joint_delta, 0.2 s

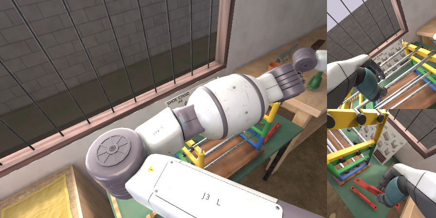R joints 51 72 -47 116 68 -74 21, 548 -388 239, -32 -11 -94, 90 29 -34, 8, tips 22 43 153, 33 72 155, 9 72 154. L joints 101 36 -86 136 52 -98 93, 512 -5 409, 3 2 -100, -100 6 -3, 25, tips 22 -35 153, 34 -81 155, 9 -81 154. Torso joints 543. Base. Camera 211 444 918, 68 -30 -67, -51 -85 -13

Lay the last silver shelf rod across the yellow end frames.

R544505522508563452440492t501511497i499496498m500495498 L505585515517517569405492t500494500i500503500m500503500 B500500500
